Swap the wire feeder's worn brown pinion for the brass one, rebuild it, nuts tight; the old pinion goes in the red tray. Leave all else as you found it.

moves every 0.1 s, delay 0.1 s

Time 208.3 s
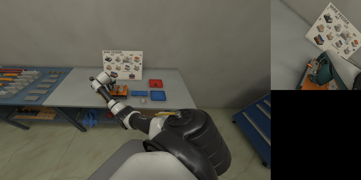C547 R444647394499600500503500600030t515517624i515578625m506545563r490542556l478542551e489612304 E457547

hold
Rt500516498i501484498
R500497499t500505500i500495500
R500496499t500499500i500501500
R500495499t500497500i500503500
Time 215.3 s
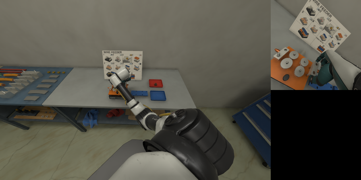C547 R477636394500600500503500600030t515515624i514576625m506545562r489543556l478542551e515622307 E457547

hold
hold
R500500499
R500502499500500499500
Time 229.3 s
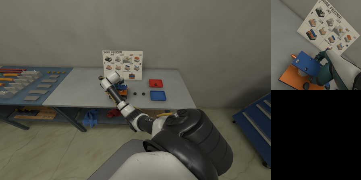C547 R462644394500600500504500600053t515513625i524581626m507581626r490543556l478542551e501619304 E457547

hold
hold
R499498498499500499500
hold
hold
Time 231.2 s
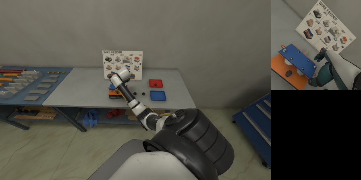C547 R479638393501600500488500599066t515507625i524587626m507588626r490540563l479539559e521623307 E457547

R543530495500488500500r500500502
R529535496500492501500m500499500
R518533497500495501500
R508524498
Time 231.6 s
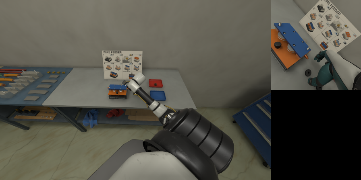C547 R497649391500600500471500596066t515507625i524587626m507587626r490540566l479539559e549621305 E457547

R502513499500499500500
R499506500
hold
hold
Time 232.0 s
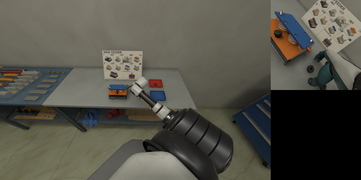C547 R499657391500600500469500595065t515507625i524587626m507587626r490540566l479539559e553622303 E457547

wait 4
R499498500
hold
hold
hold
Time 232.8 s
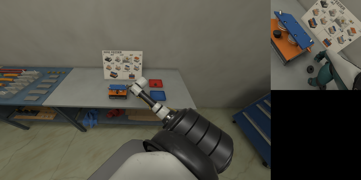C547 R499657391500600500469500595065t515507625i524587626m507587626r490540566l479539559e552622303 E457547

R499503499t500510500i500489500m500488500
R499508498
R499513498t500510499i500489499m500493499
R499515499t500503499m500496499
R500513499t500503500
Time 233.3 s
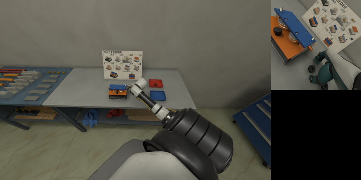C547 R499660391500600500469500595045t515516625i524576626m507576626r490540566l479539559e551623302 E457547

R500507499t500499500i499500500m500499500
R500502499t500505499i499497500m500497499r500500499
R499500499t500502500i500500501m500499500r500501500
Rt500508499i500497500m500496499r500501499
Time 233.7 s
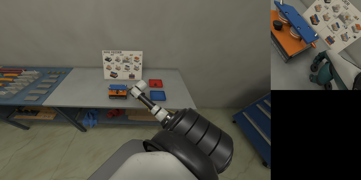C547 R499665391500600500469500595040t515519624i523573625m507574625r490540566l479539559e550624300 E457547

Rt500500501i500501500m500501501r500500501
hold
Rt500508500i500489500m500490500
Rt500503500i500498500m500498500
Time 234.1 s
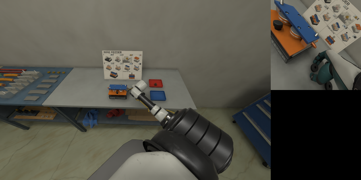C547 R499665391500600500469500595036t515521624i523572625m507573625r490540566l479539559e550624300 E457547

Rt500511498i500495499m500495498r500500498l500501499
Rt500499500i500499500m500495500r500501500l500500501
Ri500501500m500496500l500500501
Rt500506498i499497499m499498499r499500500l501500500
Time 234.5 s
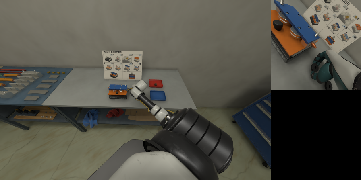C547 R499665391500600500469500595025t515527624i524567625m507567625r490540565l479539559e550624300 E457547

Rt501518496i499494498m499497498r500500497l500500497
Rt501514497i500495499m500498499l501500497
R500494499t501512497i500494499m500495498r500500497l501500497
R500487499t501512496i499493498m500494497r500500497l501501497
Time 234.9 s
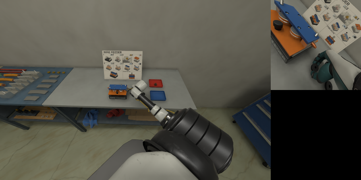C547 R499665391500600500469500595022t515529624i524567625m506567625r490541563l479539557e550624300 E457547

R499477499t501514496i499491498m500492497
R499466499r500500497l500500498
R493457500500497500500l500500498
R485454499500493500500r500501497l500500498
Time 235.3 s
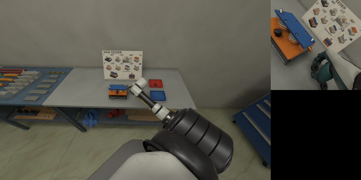C547 R499656391500600500469500595022t515529624i524566625m507566625r490540560l479540554e552622303 E457547

R470455499500487500500
R456458499500481499500
R445466498500476499500i498493498r500501498l500501499
R439479498500473500500
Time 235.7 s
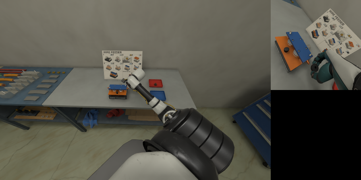C547 R488638391500600500453500588022t515529624i524565625m507566625r490541558l479540552e544620310 E457547

R438491498500472500500
R439496498500472500500t502516496i499492498r499501499l500501499
R443500498500474500500t502518495i499491497m499491497
R448504497500476501500t503520494i499490497m499490497
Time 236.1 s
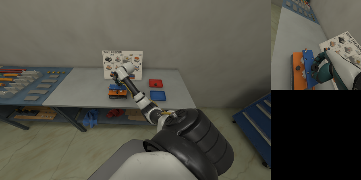C547 R463633391501600500422501563022t515529624i523565625m507566625r490542556l478541551e520617314 E457547

R459507497500481501500t503521493i498489497
R473506498501488501500
R486504498501494500500m500490496
R495501498t502518495i499491498m500492497
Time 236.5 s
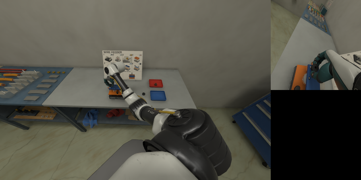C547 R445636390500600500408500539021t515529624i523565625m506566625r490543556l478542551e505611317 E457547

Rt501514496i499492498m500493498
hold
hold
Rm500493497
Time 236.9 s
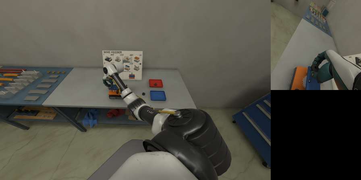C547 R444637390500600500407500537022t515529624i523566625m506566625r490543556l478542551e504611316 E457547

hold
hold
hold
hold
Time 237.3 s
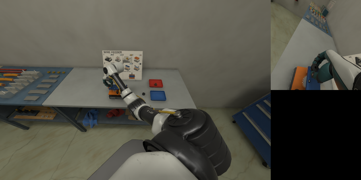C547 R444637390500600500407500538022t515529624i523566625m506566625r490543556l478542551e504611316 E457547

R501498498
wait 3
R500499499
R500501499500499500500
R500502498
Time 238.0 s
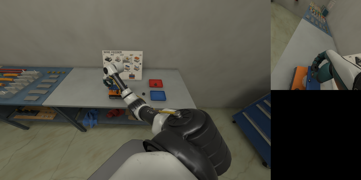C547 R444637390500600500407500538022t515529624i523566625m506566625r490543556l478542551e504611316 E457547

R499503498
R500504498
R500504499
R500502499
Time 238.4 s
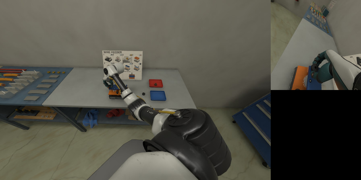C547 R444639390500600500407500537022t515529624i523566625m506566625r490543556l478542551e504611316 E457547

Rt501515495
R500498498t501519494i499490497m500491497
hold
hold
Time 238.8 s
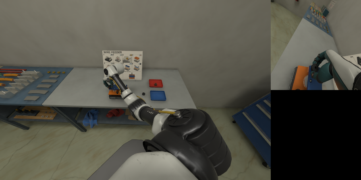C547 R444640390500600500407500537022t515529624i523565625m506566625r490543556l478542551e504611316 E457547

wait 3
Rt501511497i499495498m500495498
Rt500501500i500499500m500499500
Rt500498500i500502500m500502500
Rt500496500i500504500m500504500
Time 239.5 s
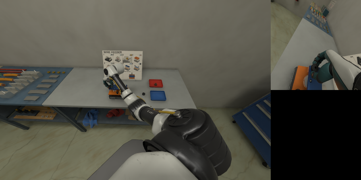C547 R444640390500600500407500537023t515528624i524566625m506566625r490543556l478542551e504611316 E457547

Rt500492500i500508500m500508500r500499502l500499501
Ri500507500m500507500r500499504l500499503
Rm500504500r500497504l501498506
R500498499r500499505
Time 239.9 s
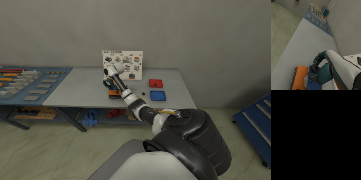C547 R444640390500600500407500537037t515521624i524573625m506574625r490542558l478541552e504611316 E457547

R495498499l500500502
R485498497r500500502l500500502
R478498496r500500502
R479498497r500500502
